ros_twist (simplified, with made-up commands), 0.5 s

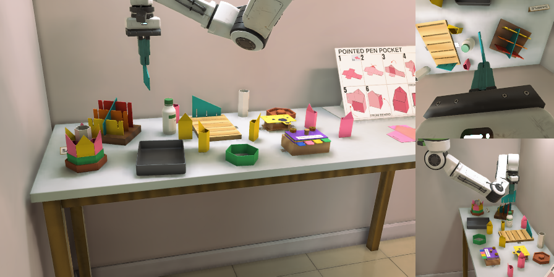R 864 -118 229, 0 0 -100, 54 84 0, 1. Base. Camera -3 646 443, 58 -72 -38, -77 -63 1

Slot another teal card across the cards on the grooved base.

twist: {linear: {x: 0.041, y: 0.083, z: -0.004}, angular: {x: 0.00, y: 0.01, z: -0.72}}
gripper: {position: 0.000}
cmd_vel: {linear: {x: 0.000, y: 0.000}, angular: {z: 0.000}}
